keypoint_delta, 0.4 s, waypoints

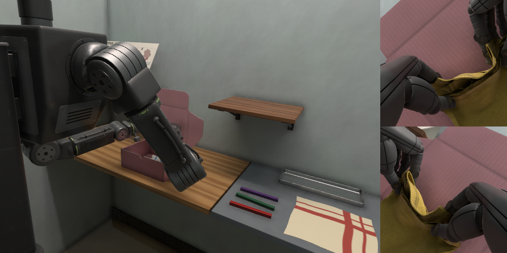R -69 377 1071, -3 70 71, -3 -72 70, 1, tips 14 30 106, 19 44 106, 4 45 106, -10 38 101, -23 40 92. L -148 377 1116, 49 65 59, -41 76 -50, 1, tips 13 -32 105, 21 -46 107, 3 -46 107, -11 -38 103, -23 -40 92. Base. Camera 528, 2 29 96, 100 -7 0

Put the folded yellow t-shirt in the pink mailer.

R478538483498532453499545452t503531486i497482492m501491495r500499499l500501500 L488536480478535458479548458t503470484i495519492m501511495r500500500l500500500 B500500500
